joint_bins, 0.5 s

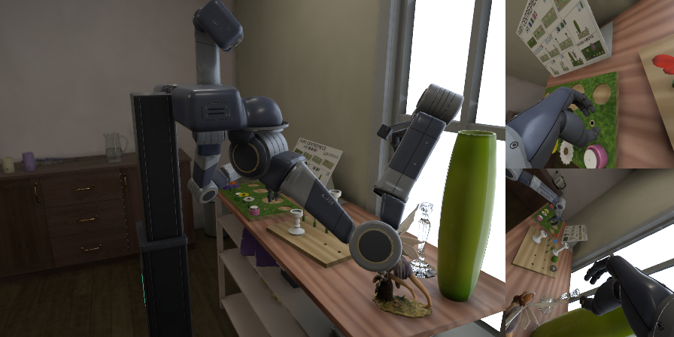R joints 54 63 -30 97 95 -97 -50, 478 -235 422, 40 23 -89, 20 92 33, 30, tips 14 24 125, 24 69 125, 7 69 125, -10 40 66, -22 39 60. L joints 81 35 -64 88 13 -75 20, 439 507 86, -16 7 -98, -80 -59 8, 29, tips 15 -25 124, 24 -68 125, 6 -69 126, -10 -41 65, -21 -39 59. Torso joints 652. Base. Camera -209 -929 638, 35 90 -25, 93 -36 -2

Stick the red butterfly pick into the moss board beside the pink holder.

128 128 128 128 128 128 128 79 128 128 128 128 128 128 128 128 128 128 128 128 128 128 128 121 140 146 104 211 142 72 78 128 128 128 128 128 128 128 128 128 128 129 128 128 128 128 128 128 128 128
